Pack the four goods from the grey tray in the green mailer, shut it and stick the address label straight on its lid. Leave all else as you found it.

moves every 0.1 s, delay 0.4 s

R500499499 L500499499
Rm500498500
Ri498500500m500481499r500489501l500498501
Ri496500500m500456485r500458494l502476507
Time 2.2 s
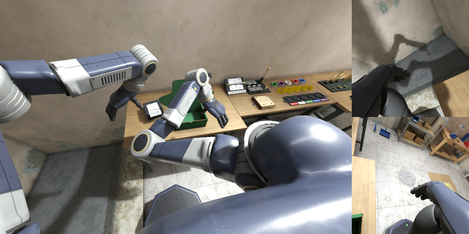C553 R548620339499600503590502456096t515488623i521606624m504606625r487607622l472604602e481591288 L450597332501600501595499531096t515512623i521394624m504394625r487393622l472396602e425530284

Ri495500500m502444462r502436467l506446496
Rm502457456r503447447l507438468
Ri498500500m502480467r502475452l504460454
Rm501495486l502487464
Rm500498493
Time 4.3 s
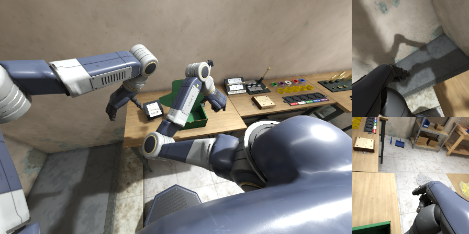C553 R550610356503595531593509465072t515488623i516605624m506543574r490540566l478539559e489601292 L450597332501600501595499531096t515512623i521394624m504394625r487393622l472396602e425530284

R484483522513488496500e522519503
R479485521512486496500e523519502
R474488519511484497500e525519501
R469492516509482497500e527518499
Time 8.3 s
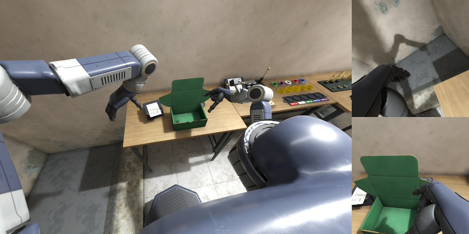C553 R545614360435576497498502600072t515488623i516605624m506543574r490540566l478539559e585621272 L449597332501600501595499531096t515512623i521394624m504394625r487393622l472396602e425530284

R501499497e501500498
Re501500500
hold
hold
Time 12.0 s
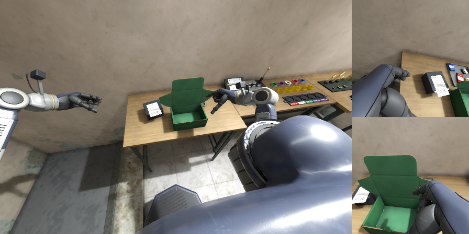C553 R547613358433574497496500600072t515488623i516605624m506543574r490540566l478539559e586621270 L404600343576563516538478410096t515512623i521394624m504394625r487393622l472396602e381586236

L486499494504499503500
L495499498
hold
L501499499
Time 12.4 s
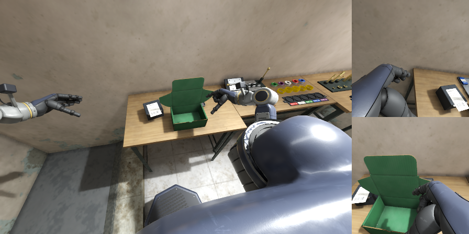C553 R547614358433574497496500600072t515488623i516605624m506543574r490540566l478539559e586621270 L389599340568566530542498409096t515512623i521394624m504394625r487393622l472396602e382592229

hold
hold
hold
hold
L501499498
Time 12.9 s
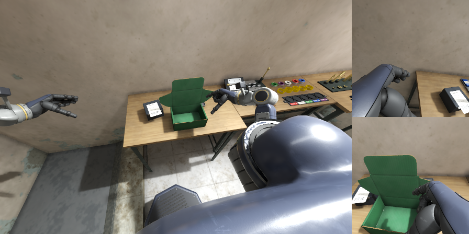C553 R547614358433574497496500600072t515488623i516605624m506543574r490540566l478539559e586621270 L387598339567567532543500410096t515512623i521394624m504394625r487393622l472396602e383592228

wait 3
B500499501
B499494503
B498487506
B497479510
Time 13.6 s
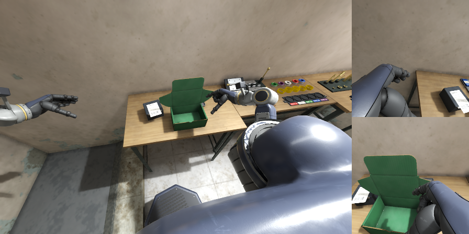C553 R547614358433574497496500600072t515488623i516605624m506543574r490540566l478539559e586621270 L387598339567567532543500410096t515512623i521394624m504394625r487393622l472396602e382592228

B495472514
B494464517
B494458520
B493452523
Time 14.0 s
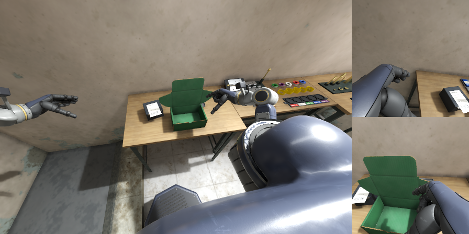C553 R548613358434575497496500600072t515488623i516605624m506543574r490540566l478539559e587621270 L388599339568566532543500410096t515512623i521394624m504394625r487393622l472396602e384592228

B492447526
B492443528
B492439530
B491436531
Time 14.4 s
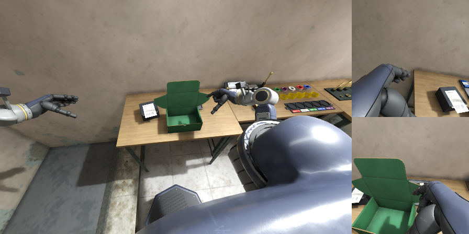C553 R548613358433575497496500600072t515488623i516605624m506543574r490540566l478539559e584621268 L387598339567567532543500410096t515512623i521394624m504394625r487393622l472396602e380592229

B491434532
B491433532
B491432533
B490433532
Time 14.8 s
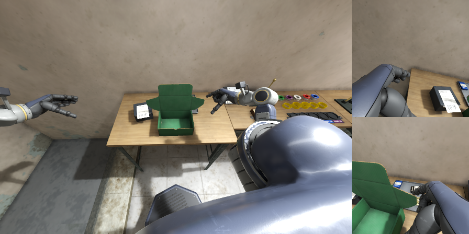C553 R548613358433575497496500600072t515488623i516605624m506543574r490540566l478539559e586621270 L387598339568567532543500410096t515512623i521394624m504394625r487393622l472396602e383592228

B490435532
B491438530
B492441529
R499499499 B492444527
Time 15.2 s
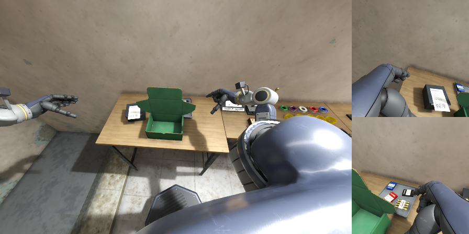C553 R547614358433574497496500600072t515488623i516605624m506543574r490540566l478539559e586621270 L387598339567567532543500410096t515512623i521394624m504394625r487393622l472396602e382592228

B493449525
B494455522
B494461519
B495468516
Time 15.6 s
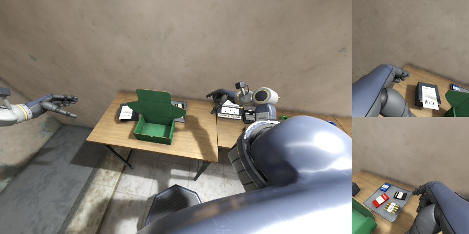C553 R547614358433574497496500600072t515488623i516605624m506543574r490540566l478539559e586621270 L387598339567567532543500410096t515512623i521394624m504394625r487393622l472396602e382592228

B496475512
B497483508
B498490505
hold
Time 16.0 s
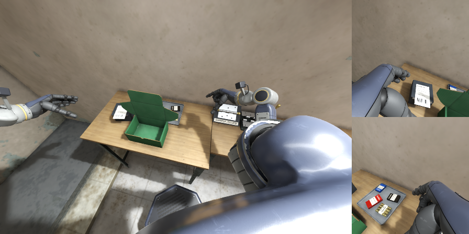C553 R547614358433574497496500600072t515488623i516605624m506543574r490540566l478539559e585621269 L387598339567567531543500410096t515512623i521394624m504394625r487393622l472396602e382592228

hold
hold
hold
hold
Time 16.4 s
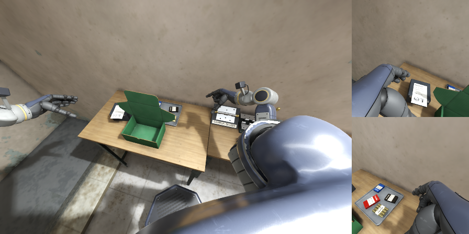C553 R547614358433574497496500600072t515488623i516605624m506543574r490540566l478539559e585621269 L387598339567567532543500410096t515512623i521394624m504394625r487393622l472396602e382592228

R493508506t500502501i500498501e488507507
R484516513500501499500t500510501i499490501e476513512
R475523519t500512501i499489501e474513513
R470527523500501498500t500514501i500487501e481509511
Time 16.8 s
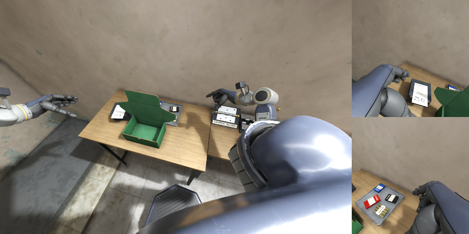C553 R548613358433575497496500600072t515488623i516605624m506543574r490540566l478539559e586621270 L387598339567567532543500410096t515512623i521394624m504394625r487393622l472396602e383592228

R469530524500502498500i500487500e487505510
R470530523501502498500i500489500e491503510
R470529523501502499500t500502498i500496500e492502512
R469529524501502499500t500507499i500497500e494500515
